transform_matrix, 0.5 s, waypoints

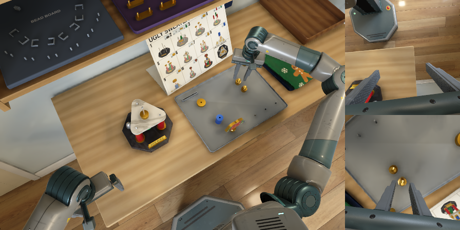R 588 -474 58, 0 0 -100, 72 69 0, 37. L 405 297 241, 0 0 -100, 0 100 0, 128. Base. Camera 204 151 1054, 36 -22 -91, -55 -84 -1
right matrix: -0.691 0.723 0.000 0.588 0.723 0.691 0.000 -0.474 0.000 0.000 -1.000 0.058; gripper: 0.037
left matrix: -1.000 -0.001 -0.001 0.405 -0.001 1.000 0.001 0.297 0.001 0.001 -1.000 0.241; gripper: 0.128
base: 0.000 0.000 0.000

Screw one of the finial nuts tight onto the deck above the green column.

right matrix: -0.691 0.723 -0.001 0.587 0.723 0.691 0.001 -0.474 0.001 0.000 -1.000 0.017
left matrix: -1.000 -0.001 -0.002 0.405 -0.001 1.000 0.000 0.297 0.002 0.000 -1.000 0.241
